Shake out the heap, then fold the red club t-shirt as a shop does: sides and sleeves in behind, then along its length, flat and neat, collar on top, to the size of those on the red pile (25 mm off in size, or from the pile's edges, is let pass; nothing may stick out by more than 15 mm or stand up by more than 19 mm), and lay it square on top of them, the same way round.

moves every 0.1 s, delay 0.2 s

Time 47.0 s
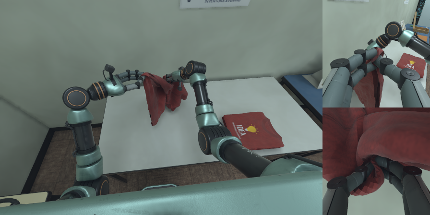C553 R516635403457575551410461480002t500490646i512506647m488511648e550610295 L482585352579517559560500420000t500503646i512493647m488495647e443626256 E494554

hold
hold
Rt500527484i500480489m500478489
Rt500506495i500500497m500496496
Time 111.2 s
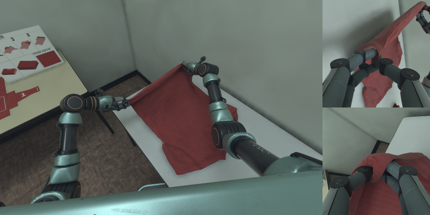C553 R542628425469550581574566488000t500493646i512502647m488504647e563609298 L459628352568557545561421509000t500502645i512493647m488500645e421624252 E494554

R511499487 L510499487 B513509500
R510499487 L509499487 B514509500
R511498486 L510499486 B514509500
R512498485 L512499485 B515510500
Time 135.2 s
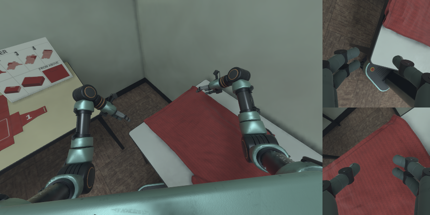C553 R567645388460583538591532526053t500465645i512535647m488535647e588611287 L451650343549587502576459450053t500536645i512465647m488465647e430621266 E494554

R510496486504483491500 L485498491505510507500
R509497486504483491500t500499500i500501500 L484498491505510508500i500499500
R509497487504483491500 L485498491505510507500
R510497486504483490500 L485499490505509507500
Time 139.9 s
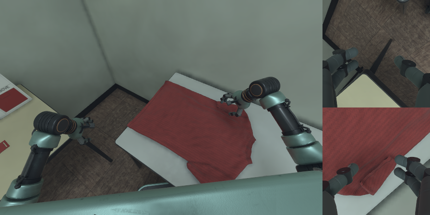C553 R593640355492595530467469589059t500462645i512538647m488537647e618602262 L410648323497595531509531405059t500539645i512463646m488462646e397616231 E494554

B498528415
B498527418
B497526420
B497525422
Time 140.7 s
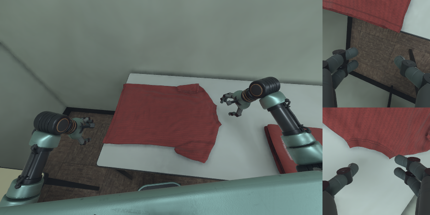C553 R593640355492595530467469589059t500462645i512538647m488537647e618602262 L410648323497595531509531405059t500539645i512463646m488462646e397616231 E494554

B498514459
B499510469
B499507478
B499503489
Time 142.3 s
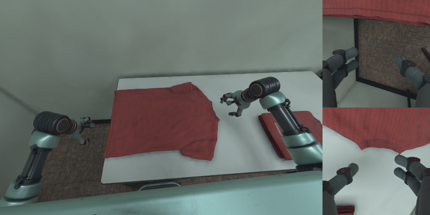C553 R594640354493595530466470589059t500462645i512538647m488537647e621602260 L411649322498595530509530405059t500539645i512463646m488462646e400616228 E494554

hold
hold
hold
hold
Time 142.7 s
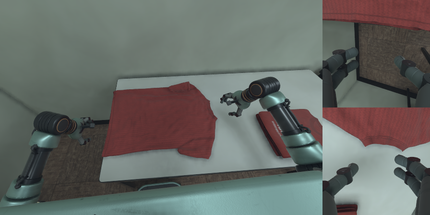C553 R593640355492595530467469589059t500462645i512538647m488537647e617602262 L410648323497595531509531405059t500539645i512463646m488462646e397616231 E494554

hold
hold
R490504486498504500500i500499500m500499500 L505503495498500500500t500499500i500501500m500501500
R480509471496508500500 L510506490496500499500i500500501m500501500
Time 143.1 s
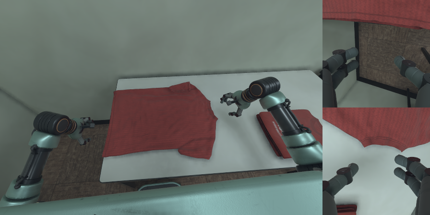C553 R593640355492595530467469589059t500462645i512538647m488537647e618602262 L410648323497595531509531405059t500539645i512463646m488462646e397616230 E494554

R476511463495510500500t500505500i500496500m500496500 L513508486495500499500t500494500i500505500m500505500
R476511462495510500500t500502500i500498500m500498500 L514507485495500500500t500497500i500503500m500503500
R476511463495510501500t500507499i500495499m500494499 L514508486496500500500t500493499i500506499m500505499
R477511465495510501500t500500501i500499500m500499500 L513508487496500499500t500486497i500511498m500511498
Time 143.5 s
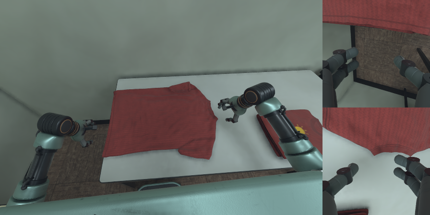C553 R587643345494596527475473593057t500462645i512537647m488536647e617605257 L414650319498596526509526404056t500537645i512464647m488464647e402619229 E494554

R476511464495510501500 L513508487495500499500t500497500i500502500m500502500
R476511464495510500500t500500501i500500501m500500501 L513508487495500499500t500494500i500506500m500506500
R476511464494510500500t500501500i500499500 L513508486495500500500t500506502i500497501m500497501
R476511464494510500500i500499500 L513508486495500500500t500503501i500499501m500500501
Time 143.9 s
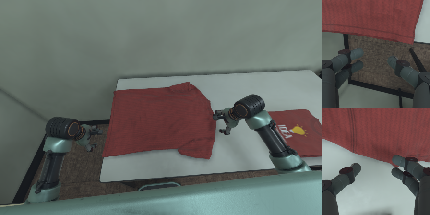C553 R577648330497598521489479597052t500465646i512534646m488533646e610612248 L419654314499598520509520402037t500526644i512472646m488472645e411623228 E494554

R477511465495509500500i500498500m500499500 L514507487495500500500
R477512464495509501500t500501500i500499500 L514508487495499499500t500499500i500501500
R476512464495510501500t500506499i500496500m500496499 L513508487495500499500t500495499i500504499m500503499
R478511467495509500500t500501500i500499500m500499500 L512508487495500500500t500499500i500501500m500501500
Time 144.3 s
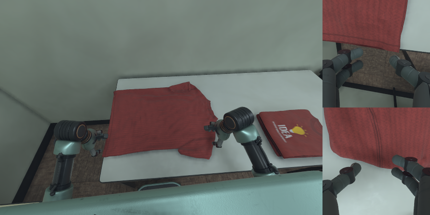C553 R567653316499599513503487599050t500466646i512533647m488533647e593622238 L425657309499599513509513401043t500530645i512471647m488471647e422627227 E494554

R485512477496506500500i500499500m500499500 L509509491496500500500
R493513488497502500500t500499500 L505511495
R498515494497500500500 L503512497498500500500
R498515496497500500500 L502512498497500500500
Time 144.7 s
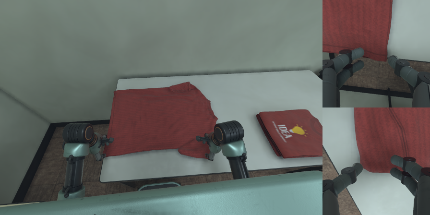C553 R559658303500600507515493599046t500468646i512531647m488531647e573626226 L430661304500600506510506401039t500528645i512472647m488472647e432628225 E494554

R498515495 L502512498
R498515495498500500500 L502512497498500500500
R498515494498500500500 L502512496498500500500
R498513495498500500500 L502512497498500500500
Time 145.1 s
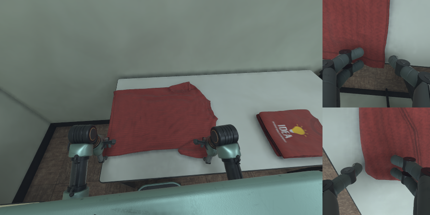C553 R557665301500600503515497599046t500468645i512531647m488531647e568626223 L431666303500600503510503401040t500529645i512472647m488472647e434629225 E494554

R499508497
L501502499499500500500
R500500499
hold
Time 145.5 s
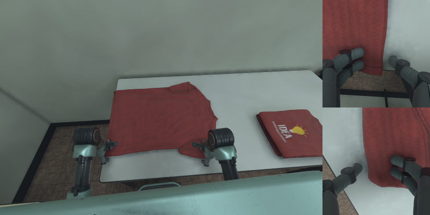C553 R557670299500600501515500599046t500468645i512531647m488531647e566626221 L431671302500600500510500400040t500529645i512472647m488472647e436629224 E494554

hold
R500500499m500499500 L500500499
R500501499 L500501499
R500502499 L500502499
R500502499 L500502499
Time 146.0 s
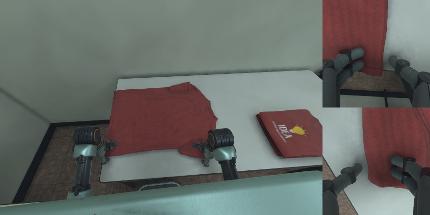C553 R557671299500600501515499599046t500468645i512531647m488531647e566625221 L432671302500600500510500400040t500529645i512472647m488472647e436629225 E494554

R500502499499500500500 L500502499
hold
hold
L500502499
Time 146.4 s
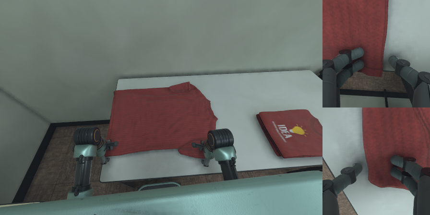C553 R557671300500600501515499599046t500468645i512531646m488531647e566626221 L432671302500600500510500400040t500529645i512472647m488472647e436629225 E494554

R500502500t500505499i500496499m500496499 L500502500t500495499i500504499m500503499
R500502501t500503500i500497500m500497500 L500502501t500497500i500503500m500503500
Rt500506499i500495500m500495500 Lt500494498i500505499m500505499
R501501501t500514496i500489498m500488498 L500501501t500486496i500511498m500511498
R501501501t500501500i500500501m500499500 L500501501t500499500i500500501m500500501
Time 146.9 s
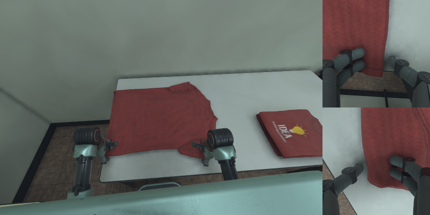C553 R557671300500600501515499599041t500471645i512529646m488529646e566626222 L432672303500600501510501400035t500526645i512474646m488473646e436629225 E494554

R501501502t500510497i500492498m500491498 L500501501t500493498i500506499m500505499
R500501502t500519493i500484496m500484496 L500501501t500485494i500513496m500513496
R500501502t500527488i500479493m500479493 L500501502t500474488i500520493m500520493
R500501502t500521491i500482494m500482494 L500501502i500518494m500518494
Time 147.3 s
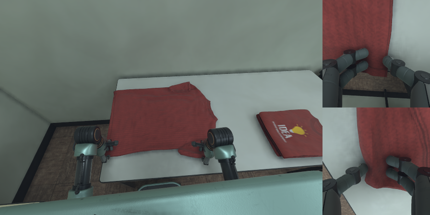C553 R557671301500600500515500599028t500478644i512523645m488523645e567626223 L431672303500600500510500400023t500520644i512480645m488479645e436629226 E494554

R500501502t500509498i500490498m500490498 L500500501t500489496i500511497m500511497
R500501501t500503501i500496500m500495500 L500500501t500494499i500507499m500506499
R500501501t500499503i500498501m500498501 L500501501t500497501i500504500m500504500
R501501502t500498503i500500501m500499501 L499502502t500498501i500503500m500502500
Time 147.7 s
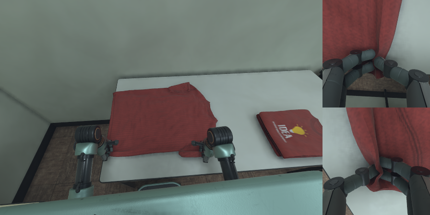C553 R557672301500600500515500599000t500496638i512510642m488510643e567626224 L431672304500600500510500400000t500505639i512490643m488491642e437629226 E494554

R501502503t500497502i500501501m500500501 L499502502t500499501i500502500m500502500
Rt500496502i500502501m500502501 L500502502t500500501i500501501m500501501
R500502503t500492504i500507503m500506503 L500502502t500499501
Rt500491505i500506504 L500502503t500496499i500503500m500503500
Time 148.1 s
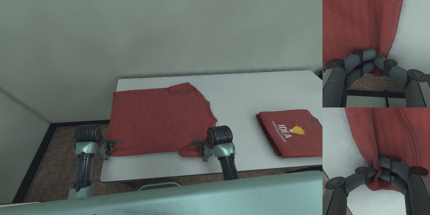C553 R557672303500600500515500599000t500494641i512509643m488509644e567626225 L431672305500600500509500400000t500506641i512492643m488491643e436629228 E494554

R500502503t500498501i500504502m500503502 Lt500493498i500505499m500505499
R501502503t500510496i500495499m500495499 L500502503t500490495i500507497m500507497
Rt500520490i500487495m500487495 L500502503t500487494i500509496m500509496
R501502503t500525485i500483492m500482491 L499502503t500482491i500513494m500513494
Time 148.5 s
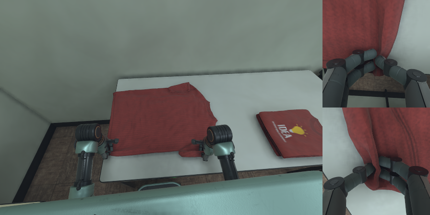C553 R557672304500600500515500599005t500488644i512510645m488510645e567627226 L431672306500600500510500400000t500507642i512493644m488492644e437629229 E494554

Rt500524486i500483492m500482492 L499501502t500480489i500515493m500516493
R501502502i500483492 L500501502t500478487i500517492m500517492
R500501502m500483492 L500502502t500478486i500518491m500518491
R500502502t500524485i500483492m500483491 Lm500519491
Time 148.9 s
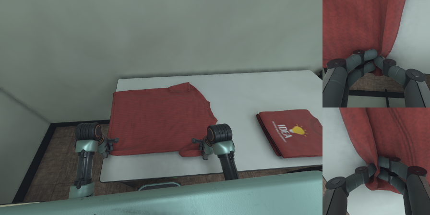C553 R557672304500600500515500599000t500492643i512508644m488507644e568627227 L431672307500600500509500400000t500505642i512493644m488492644e436629229 E494554

hold
hold
Lt500477486
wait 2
R501498501501500500500 L500499500
R501495501501499500500 L500497501
